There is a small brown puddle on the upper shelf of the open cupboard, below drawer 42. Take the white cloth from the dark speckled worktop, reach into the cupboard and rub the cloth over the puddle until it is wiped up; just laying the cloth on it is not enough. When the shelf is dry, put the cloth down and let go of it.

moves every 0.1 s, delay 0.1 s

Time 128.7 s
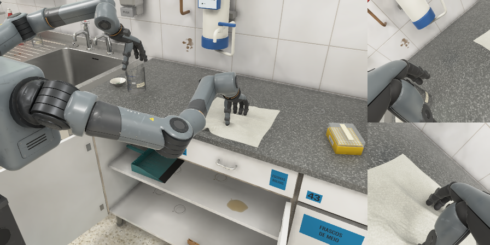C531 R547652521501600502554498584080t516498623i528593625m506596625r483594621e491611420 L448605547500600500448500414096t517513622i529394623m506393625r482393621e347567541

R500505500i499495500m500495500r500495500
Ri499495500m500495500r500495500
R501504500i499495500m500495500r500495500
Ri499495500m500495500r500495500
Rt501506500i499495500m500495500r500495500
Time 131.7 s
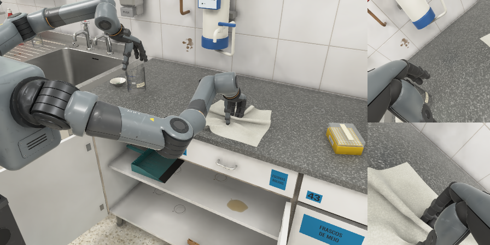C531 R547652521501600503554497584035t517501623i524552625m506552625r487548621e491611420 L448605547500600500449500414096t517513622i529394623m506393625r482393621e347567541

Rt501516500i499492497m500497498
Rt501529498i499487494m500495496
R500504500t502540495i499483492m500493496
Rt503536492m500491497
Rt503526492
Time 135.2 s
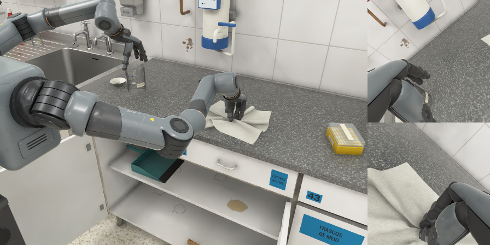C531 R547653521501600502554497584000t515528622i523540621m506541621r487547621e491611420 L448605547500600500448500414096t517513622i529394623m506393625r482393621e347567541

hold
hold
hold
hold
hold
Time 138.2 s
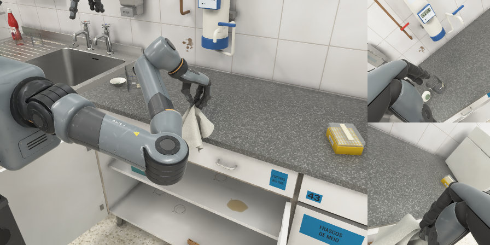C531 R508613475505600502597495525000t515529622i523541621m506542622r487547621e488600383 L417548517500600500449500414096t517513622i529394623m506393625r482393621e329533529

R491500490e499491494 L496492496
R497501497499502501500
hold
hold
hold
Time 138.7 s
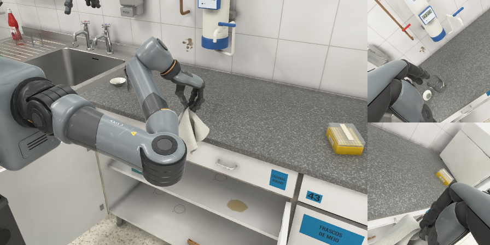C531 R505613471505600501598495519000t515529622i523541621m506542622r487547621e488597379 L416545515500600500449500414096t517513622i529394623m506393625r482393621e328531527

hold
R500500500
R500503500 L500503500
R500507500e500507499 L500508501e500507500
R500512500e500513500 L500512501e500513500
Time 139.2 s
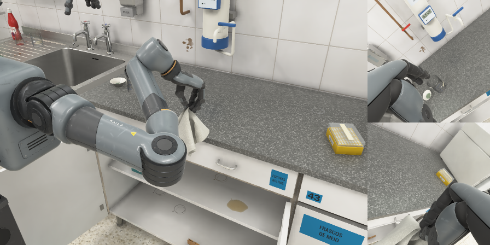C531 R505614471505600501598495519000t515529622i523541621m506542622r487547621e487598379 L416547515500600500449500414096t517513622i529394623m506393625r482393621e327532528

R500516500e500518500 L500516500e500517500
R500520500e500520500 L500520500e500519500
R500525500e499522499 L500525500e499522501
R500526500e499522498 L500526500e499523501
R500524500e499522499 L500524500e500522501
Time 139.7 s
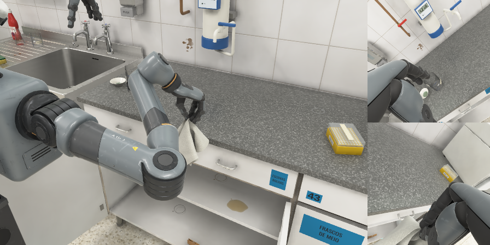C531 R505625471505600501598495519000t515529622i523541621m506542622r487547621e487607379 L416557515500600500449500414096t517513622i529394623m506393625r482393621e327541528

R500519500e500520500 L499519500e500520500
R500519500e500520500 L499519499e500519500
R500518500e500519500 L500518499e500519499
R499519500e500520500 L500520500e501520499
R500520500e500521500 L500521500e500521500
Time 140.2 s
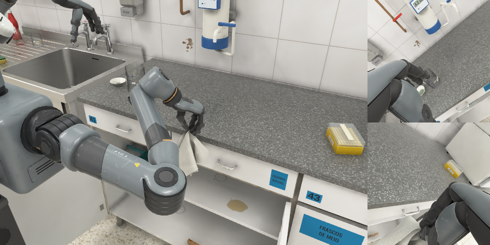C531 R505637471505600501598495519000t515529622i523541621m506542622r487547621e487620379 L416570515500600500449500414096t517513622i529394623m506393625r482393621e327554528

R500521500e500521500 L500520500e500521500
R500521500e500521500 L500520500e500521500
R499520500e500521500 L500520500e500521500
R500520500e500521500 L500521500e500520500
R500519500e500520500 L499520500e500520500
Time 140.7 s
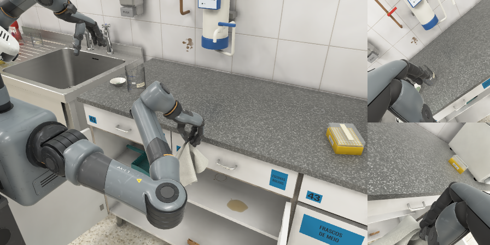C531 R505649471505600501598495519000t515529622i523541621m506542622r487547621e487632379 L416581515500600500449500414096t517513622i529394623m506393625r482393621e327566528

R500520500e500520500 L499520500e500520500
R500518500e500519500 L500518500e501519500
R500519500e500519500 L500519500e501519500
R500519500e500519500 L500519500e500519500
R500519500e500519500 L500519500e500519499
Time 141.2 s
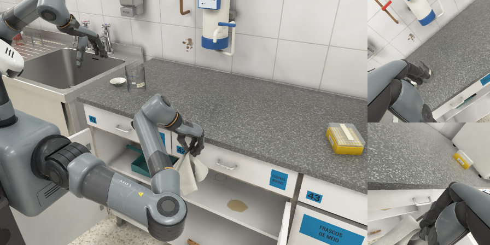C531 R505658471505600501598495519000t515529622i523541621m506542622r487547621e487640379 L416591515500600500449500414096t517513622i529394623m506393625r482393621e327574528

R500520500e500520500 L500520500e500520500
R500519500e500520500 L500520500e500520500
R499519500e500520500 L500519500e500520500
R499519500e500520500 L499518500e500520499
R500517500e501520501 L499517499e501520499
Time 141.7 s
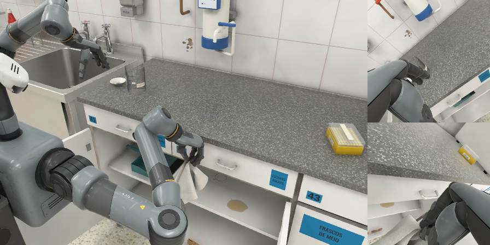C531 R505669471505600501598495519000t515529622i523541621m506542622r487547621e487651379 L416601515500600500449500414096t517513622i529394623m506393625r482393621e327585528

R500511500e501517501 L500512500e502516498
R500507500e500510501 L500507500e501509499
hold
hold
hold
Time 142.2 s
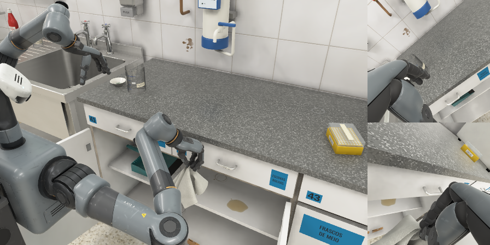C531 R505673471505600501598495519000t515529622i523541621m506542622r487547621e488658379 L416606515500600500449500414096t517513622i529394623m506393625r482393621e328592527

hold
hold
L500501500
R500503500e500503499 L500503500e500503500
R500507500e500507499 L500507500e500508500
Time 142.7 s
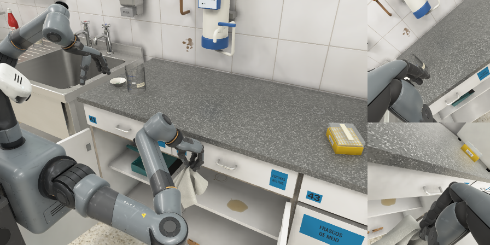C531 R505674471505600501598495519000t515529622i523541621m506542622r487547621e487658379 L416606515500600500449500414096t517513622i529394623m506393625r482393621e327592527

R500512500e500513500 L500512500e500513500
R500516500e500518500 L500517500e500517500
R500521500e500520499 L500521500e500520500
R500525500e499522498 L500525500e499522501
R499525500e499522498 L500525500e499522501
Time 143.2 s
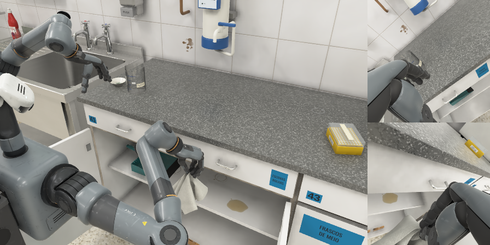C531 R505683471505600501598495519000t515529622i523541621m506542622r487547621e487665379 L416615515500600500449500414096t517513622i529394623m506393625r482393621e327599528

R499522500e499521499 L500523500e500521500
R500519500e500520500 L499520500e500520500
R500520500e500520500 L499520499e500520500
R500519500e500520500 L500519500e501520500
R500520500e500520500 L500519500e501520500
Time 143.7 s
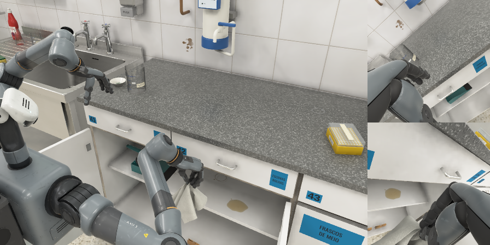C531 R505695471505600501598495519000t515529622i523541621m506542622r487547621e487677379 L416627515500600500449500414096t517513622i529394623m506393625r482393621e327611528

R500519500e500520500 L500519500e500520500
R500521500e500521499 L500521500e500520500
R500520500e500520500 L500520500e500520500
R500519500e500520500 L500519500e500519499
R500519500e500520500 L500520500e500520500
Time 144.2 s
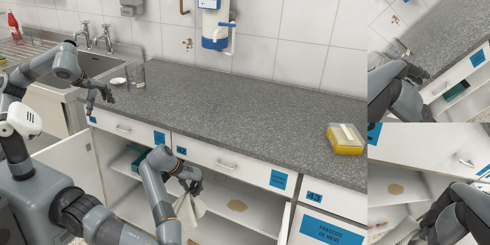C531 R505706471505600501598495519000t515529622i523541621m506542622r487547621e487688379 L416638515500600500449500414096t517513622i529394623m506393625r482393621e327622528

R500520500e500520500 L500520500e500520500
R500520500e500520499 L500520500e500520500
R500520500e500520499 L500520499e500520500
R500519500e500520500 L499519499e500520500
R500519500e500520500 L499519500e500520500
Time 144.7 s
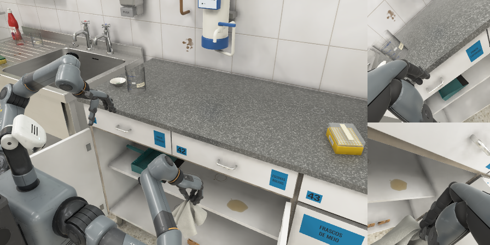C531 R505717471505600501598495519000t515529622i523541621m506542622r487547621e487698379 L416649515500600500449500414096t517513622i529394623m506393625r482393621e327632528

R500520500e500520500 L500520501e500520500
R500520500e500520499 L500520500e500520500
R500520500e500520500 L500520500e500520500
R499518500e500520500 L500519500e500519500
R499519500e500520500 L500519500e500519500
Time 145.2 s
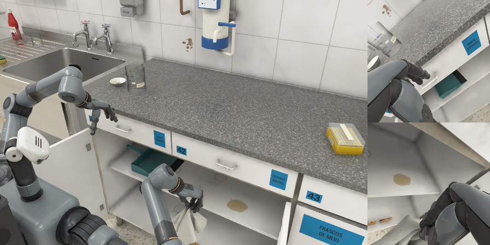C531 R505727471505600501598495519000t515529622i523541621m506542622r487547621e487709379 L416660515500600500449500414096t517513622i529394623m506393625r482393621e327643528

R500517500e500518500 L500517500e501518499
R500513500e501517501 L500513500e502517498
R500507500e501512501 L500507500e501511498
Le500504499
hold
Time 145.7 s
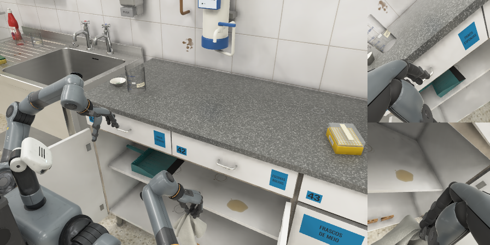C531 R505734471505600501598495519000t515529622i523541621m506542622r487547621e488718379 L416666515500600500449500414096t517513622i529394623m506393625r482393621e328652527

hold
hold
L500501500
hold
hold
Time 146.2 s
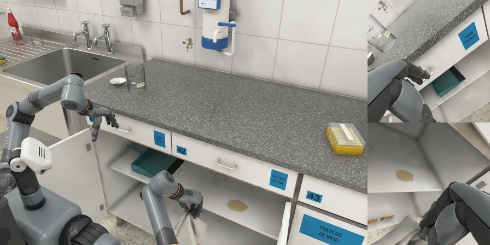C531 R505734471505600501598495519000t515529622i523541621m506542622r487547621e488718379 L416667515500600500449500414096t517513622i529394623m506393625r482393621e328652527

hold
hold
R510502504501497497500
R521505509503494494500
R532509513504491492500
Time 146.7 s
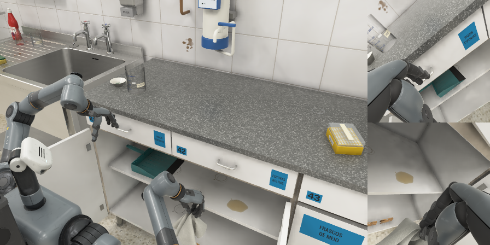C531 R508735472508600502597492522000t515529622i523541621m506542622r487547621e487718379 L416667515500600500449500414096t517513622i529394623m506393625r482393621e327652527

R538511516505488490500
R542511517506487489500
R544511518506487488500
R542511518506487488500e496506496
R539511518506487488500e497507498
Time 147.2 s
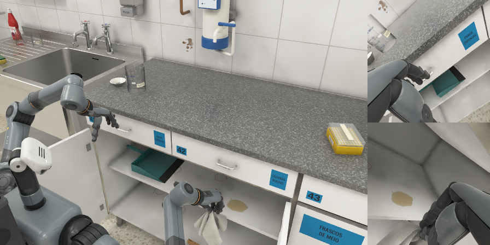C531 R530740482524596515587472541000t515529622i523541621m506542622r487547621e485721376 L416667515500600500449500414096t517513622i529394623m506393625r482393621e327652527

R536512517506487488500e497511501
R535512518506488489500e499514506
R537513523505491492500e504514517
R540515528504494494500
R537520531503494495500
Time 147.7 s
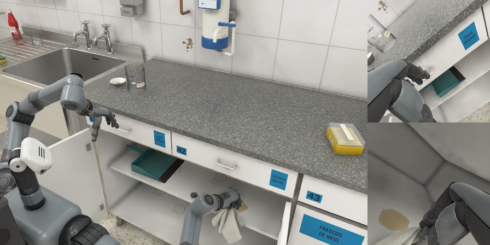C531 R551746493536589529571454553000t515529622i523541621m506542622r487547621e485726379 L416666515500600500449500414096t517513622i529394623m506393625r482393621e327652527

R531526531503494495500
R521530524
R512532515501499498500
R506527508
R502519503
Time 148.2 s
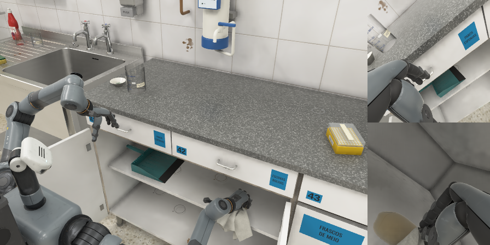C531 R564761505539586533565449556000t515530622i523541621m506542622r487547621e486737395 L416667515500600500449500414096t517513622i529394623m506393625r482393621e327652527

R500509501
L499500500
hold
hold
hold
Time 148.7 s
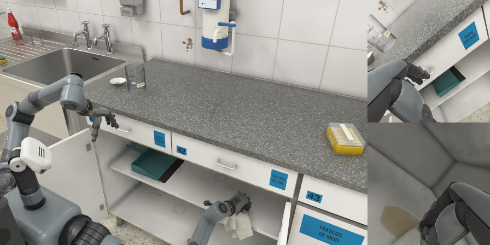C531 R564764505539585534565448556000t515530622i523541622m506543622r487547621e485741397 L416667515500600500449500414096t517513622i529394623m506393625r482393621e327652527

R500502500
hold
R497502503
R486502517
R477502534
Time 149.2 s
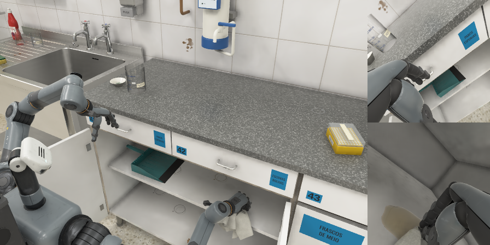C531 R563764506540585534565448556000t515530622i523542622m506543622r487547621e485741397 L416667515500600500449500414096t517513622i529394623m506393625r482393621e327652527

R477502546
R487502545
R513502520 L501500500
R536503492
R543504473
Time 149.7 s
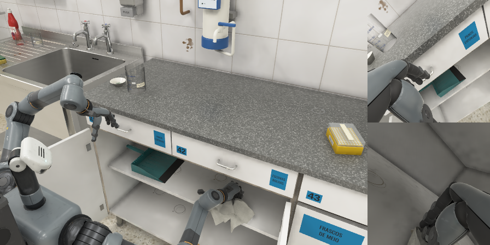C531 R560765522539586534565448556000t515530622i523542622m506543622r487547621e484745412 L416667515500600500449500414096t517513622i529394623m506393625r482393621e327652527

R538504464500500500500 L500500500
R532504456
R520503457 L501500500
R494503482
R469503513
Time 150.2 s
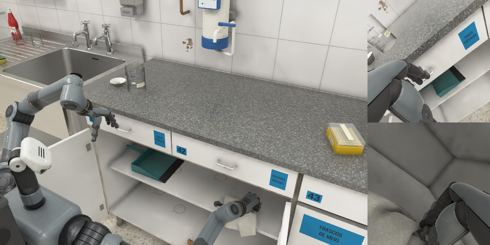C531 R575764504539585534565448556000t515531621i523542622m506544623r487547621e487739403 L416666515500600500449500414096t517513622i529394623m506393625r482393621e327652527

R462503532
R467503541
R475503548
R486503546
R512503522
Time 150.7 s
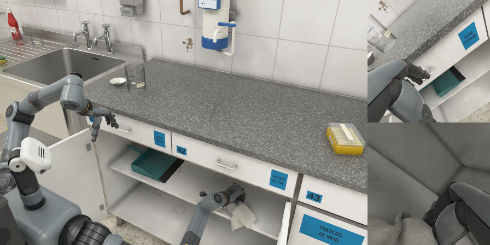C531 R559765524539586534565448556000t515531621i523542622m506544623r487547621e483746415 L416666515500600500449500414096t517513622i529394623m506393625r482393621e327652527

R536504493
R544504472
R539504462
R531505456
R520505457
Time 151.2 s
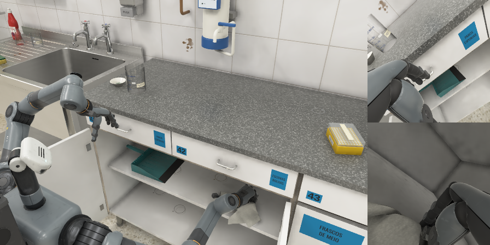C531 R575765515539585534564448556000t515531621i523542622m506544623r487547621e486741414 L416667515500600500449500414096t517513622i529394623m506393625r482393621e327652527

R494504482
R470504512
R462503532
R467503540
R474503548
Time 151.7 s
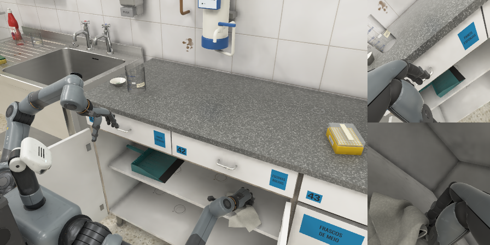C531 R567765515539585534565448556000t515532621i523542622m506544623r487547621e485744408 L416666515500600500449500414096t517513622i529394623m506393625r482393621e328652527

R486503547
R512504522
R535504493
R544504471
R540504463
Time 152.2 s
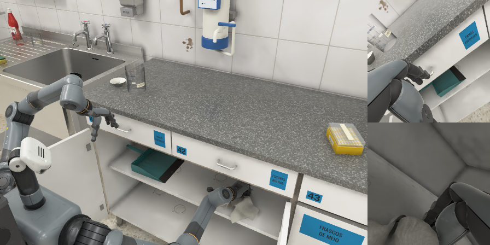C531 R571765526539586534565448556000t515532621i523542622m506544623r487547621e484743423 L415666515500600500449500414096t517513622i529394623m506393625r482393621e327652527

R532505456
R520505457
R493504482
R470504511
R462503531
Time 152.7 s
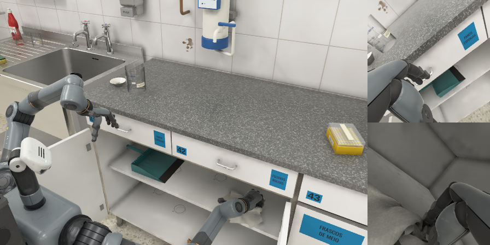C531 R578765511539585534565448556000t515532621i523542622m506544623r487547621e487740411 L416666515500600500448500414096t517513622i529394623m506393625r482393621e328652527

R467503541
R475504548
R486503547
R512504522
R535504493
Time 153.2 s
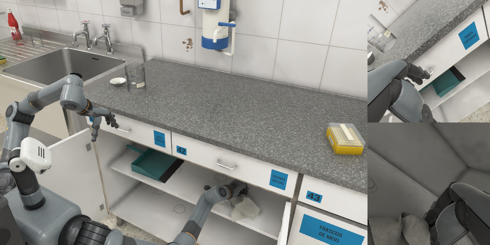C531 R566765532539586534565448556000t515532621i523542622m506544623r487547621e482745425 L416666515500600500449500414096t517513622i529394623m506393625r482393621e327652527

R544504471
R540504462
R532505455
R520505456
R493505482
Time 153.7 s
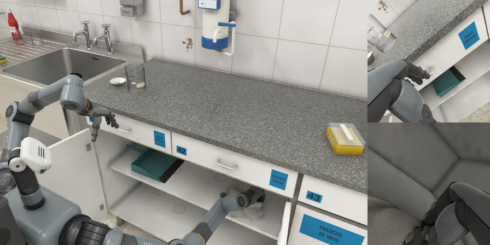C531 R584765516539585535565448556000t515532621i523542622m506544623r487547621e487738423 L416666515500600500449500414096t517513622i529394623m506393625r482393621e327652527

R470504512
R462504532
R466504541
R474503548
R486503546
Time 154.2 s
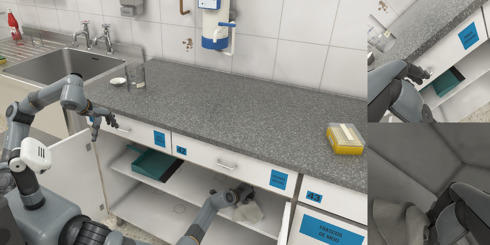C531 R571765525539585534565448556000t515532621i523542622m506544623r487547621e483744421 L416666515500600500449500414096t517513622i529394623m506393625r482393621e328652527

R512504523
R536504493
R544504471
R540504462
R532505456 L501500500
